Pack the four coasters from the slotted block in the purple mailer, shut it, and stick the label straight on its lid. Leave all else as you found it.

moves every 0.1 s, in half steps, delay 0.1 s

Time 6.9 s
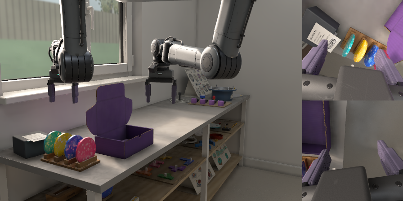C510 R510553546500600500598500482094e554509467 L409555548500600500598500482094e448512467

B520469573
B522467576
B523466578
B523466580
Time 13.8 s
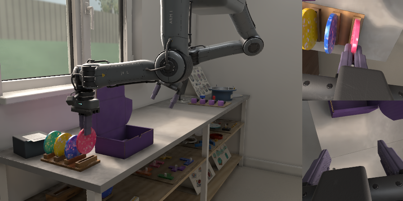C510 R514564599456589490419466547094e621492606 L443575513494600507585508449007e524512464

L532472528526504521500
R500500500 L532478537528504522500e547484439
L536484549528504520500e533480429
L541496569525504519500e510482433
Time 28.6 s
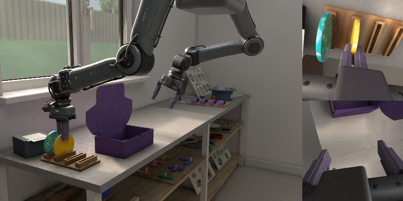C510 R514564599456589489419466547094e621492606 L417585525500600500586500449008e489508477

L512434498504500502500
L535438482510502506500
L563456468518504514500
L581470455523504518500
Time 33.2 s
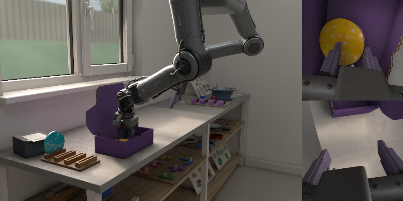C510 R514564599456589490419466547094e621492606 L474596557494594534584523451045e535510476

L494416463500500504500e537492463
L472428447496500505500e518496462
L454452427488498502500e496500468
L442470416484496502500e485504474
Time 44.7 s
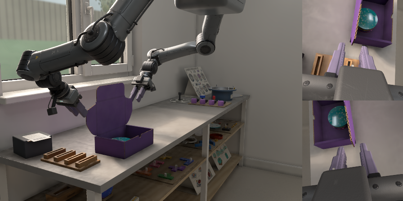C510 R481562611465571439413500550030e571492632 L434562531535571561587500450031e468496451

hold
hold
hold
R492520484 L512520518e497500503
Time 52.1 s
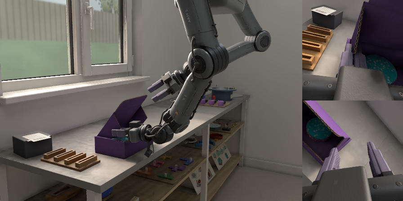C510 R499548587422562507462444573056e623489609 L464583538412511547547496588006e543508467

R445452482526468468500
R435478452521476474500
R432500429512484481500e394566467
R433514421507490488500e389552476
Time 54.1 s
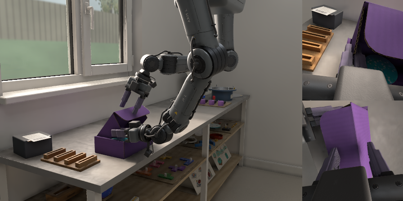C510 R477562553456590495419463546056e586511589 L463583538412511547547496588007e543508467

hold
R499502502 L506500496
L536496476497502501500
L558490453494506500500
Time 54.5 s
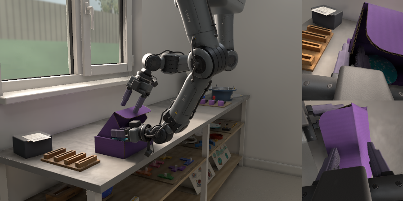C510 R477562553456590495419463546056e586511589 L466582537413511547547497588016e545507465

L526490437483522495500
L470490440471540492524
L439488458466548493500
L438490483464550492500
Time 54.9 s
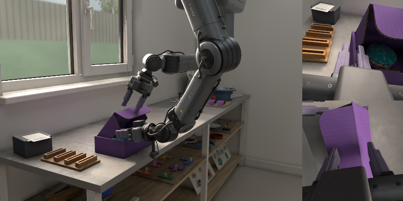C510 R478562553456590495420463547056e586511589 L466580525424523561564508576016e538503437

L441494508463548489500
L438494524463548489500
L437494532464548492500
L435494532464548492500
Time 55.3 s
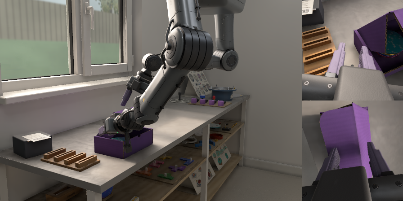C510 R478562553456590495420463547056e586511589 L453579528453547575588519544041e512499424

L438494531463550489500
L436494530463548489500
L439498533463548489500
L445502540465548490500
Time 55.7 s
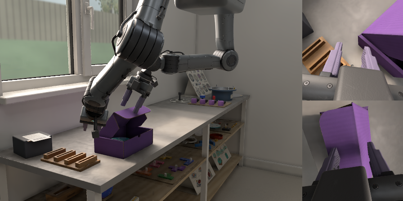C510 R478562553456590495420463547056e586511589 L439578534484569570598520503041e483496430

L457512558465546490500
L473524576467542491500
L490532589471536490500
L503536592475532492500
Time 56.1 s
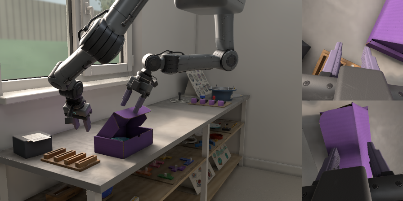C510 R477562553456590495420463547056e586511589 L431582548510585552594509467040e463494461

L521536591481526494500
L535534584486518497500
L554532570492510499500
L566526555
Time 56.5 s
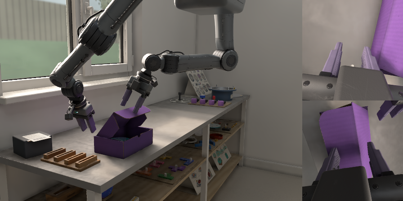C510 R477562554456590495420463547056e586511589 L437590567521590538587500450040e461489492

L558516522
L541506495
L518502488
L506500496
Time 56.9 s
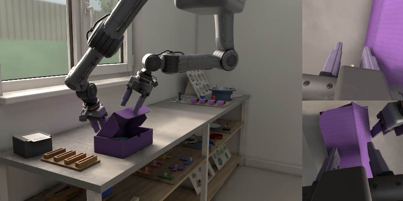C510 R478562554456590495420463547056e586511589 L448592571521590537586500450040e465493488

hold
hold
R496520505499502497500 L503500499498500499500
R493540506498502495500
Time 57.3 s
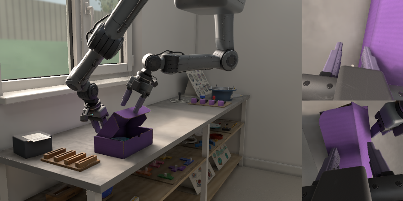C510 R477563554456590495420463547057e586511588 L448592571521591537586500450040e465493488

R493546506497502497500
R496546505e498502484
R502546501503500503500
R507544499506500507500
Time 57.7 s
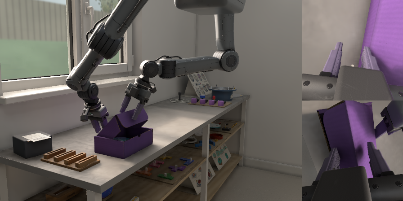C510 R477573554458591495419465548057e585511585 L448592571521591536586500450040e465493488

R508540497506500511500
R508538497508500512500
R505534498508500512500
R503530499507500514500
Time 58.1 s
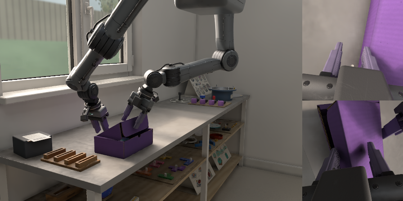C510 R479580553452588499422458547057e586511588 L448592571521591536586500450040e465493488

R502520501
R500510500502500501519
R503504499495500487500
R506500496485500474500
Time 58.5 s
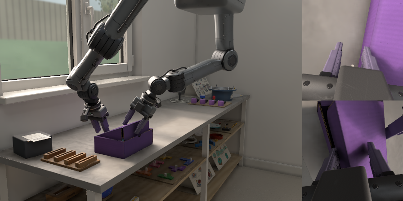C510 R479584553450586500423455546058e585511588 L448592571521591536586500450040e465493488

R509500493481500468500
R512502492482500471500
R515506491484500476500
R516514492489498480500
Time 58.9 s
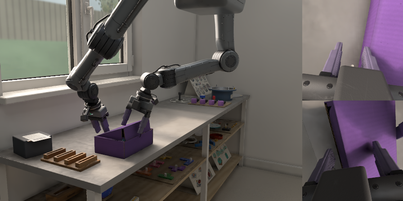C510 R481583552468594489417478550076e584512577 L448592571521591536586500450040e465493488

R516524492
R511530494498500495500
R508530497
R505526498
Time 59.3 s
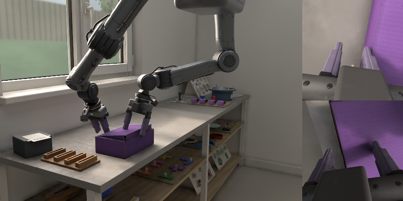C510 R483589551475596485415486551076e583512575 L448592571521591536586500450040e465493488

R504518500
R503512499
hold
hold
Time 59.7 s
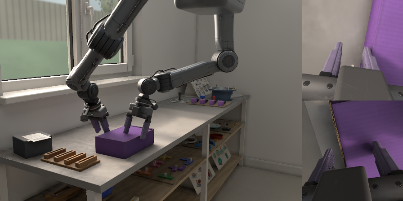C510 R483591551475596485415486551076e582512575 L448592571521591536586500450040e465493488

hold
Re497502507
Re490502530
Re481500551
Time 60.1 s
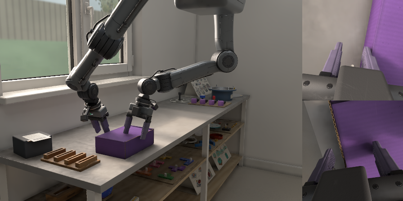C510 R483591551475596485415485551076e581512578 L448592571521591536586500450040e465494488

Re476496557
Re472494558
Re470492557
Re466490555
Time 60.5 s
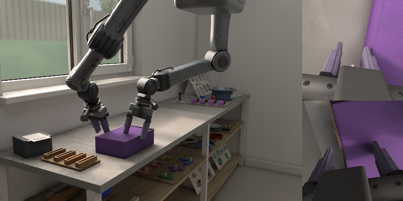C510 R483591551475596485415485551076e576511592 L448592571521591536586500450040e465493488

R503500499498500499460e466490551 L496496498501500503490
R503472503498500499460e488492534 L484474491507500514500
R501440509496498500460e510496513 L472448484512500524500
R500430522490498504500 L459448468516500530500
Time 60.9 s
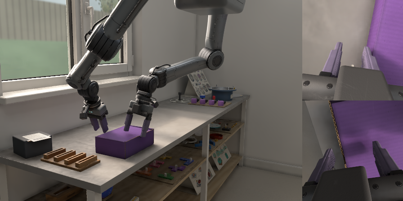C510 R483585552474595483415486551068e573509599 L445586569512591540586511450035e464495477

R498438551484496508460 L444466453520502536500
R498444573478494512460 L436484439522502541500
R498446579477494514468 L434494434522502541500
R500446578475494514500 L432498433522500541500
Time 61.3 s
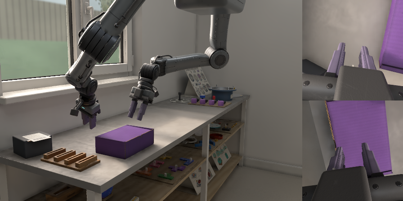C510 R483571566467589469414486550022e581507606 L431581557487583554577543453030e465495453

R499446577475494514500 L430498433521500543500
R498458562480496511500 L431498431521502543500
R499480528 L431498431522502541500
R499498502497500501500 L432498429522500541500
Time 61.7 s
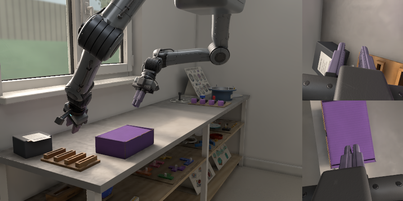C510 R483563578462581456414486549004e584503614 L416581542464565566558571461030e469493439

L435498428521500543500
L435496432520500541500
L434494434520500541500
L450496447517500533500
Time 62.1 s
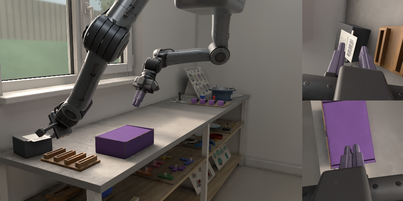C510 R483563578462581456414486549004e584503613 L400580525446537575529592475030e474495438

R500500500 L478498474508500516500
hold
hold
hold
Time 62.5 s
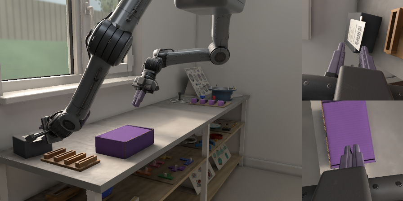C510 R483563578462581456414486549004e584503613 L399580523445533576525594478030e475496440

hold
hold
R497500501
hold
hold
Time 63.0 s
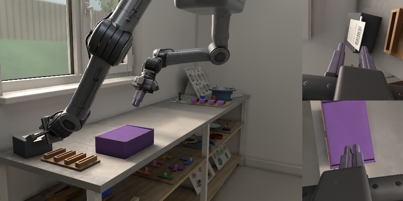C510 R483563578462581456414486549004e584503613 L399580523445533576526594478030e475496440

hold
L491524518
L480548533
L477546545500498500500
L476534538
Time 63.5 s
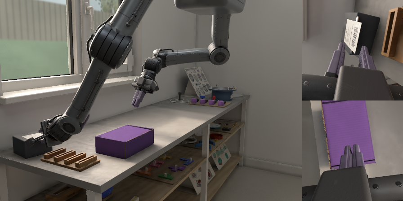C510 R483563578462581456414486549004e584503614 L396586528445533576526594478030e474500454

L477520530
L480508527500500500490
L486502518
L492500510
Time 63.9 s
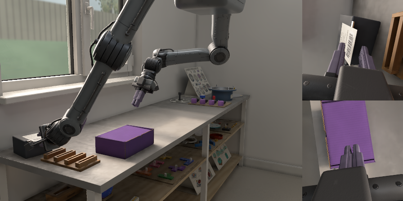C510 R483563578462581456414486549004e584503613 L391590535444533576525594478027e472501469

hold
hold
L500500500498500499480
hold
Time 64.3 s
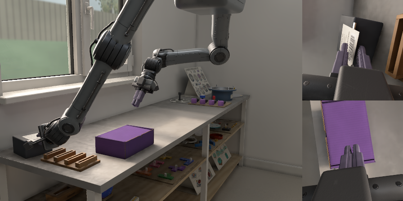C510 R483563578462581456414486549004e584503613 L391590536444533576526594478014e472501469

hold
L500508500
hold
hold
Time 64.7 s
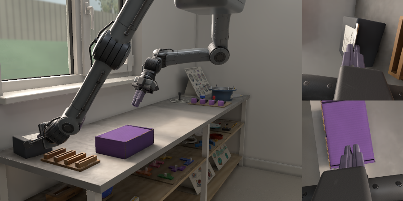C510 R483563578462581456414486549004e584503613 L391588536444531577524595479001e472501469

L512498487
L525482476
L542466461
L547450459
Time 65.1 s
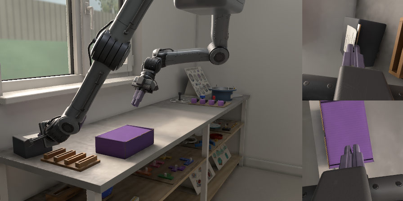C510 R483563578462581456414486549004e583503614 L394585533444533576525594478000e473499451

L557438472502498501500
L571442484502498501500
L586466505501498498500e524486443
L592486529502496501500e530506480
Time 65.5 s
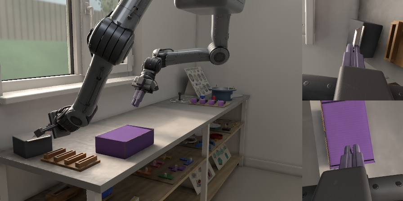C510 R483563578462581456414486549004e584503614 L408574527443534575526594477000e478494431

L594498545502494501500e538520503
L595504548502492501500e543526511
L595504543500492500500e547530517
L593504542500494500500
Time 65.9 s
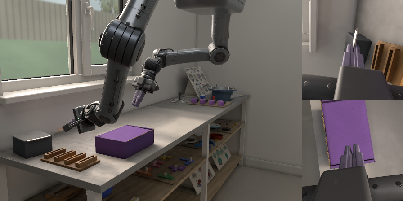C510 R483563578462581456414486549004e584504614 L429573536439534572527594479000e487499433

L592504544502494501500
L592504544502494501500
L595504543500494500500
L593504542500492500500
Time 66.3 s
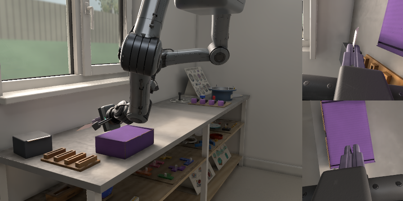C510 R483563578462581456414486549004e584503614 L450574545436533569528594481000e499505439

L593504542500492500500
L593504542500494500500
L593504542500494500500
L585504539500494500500
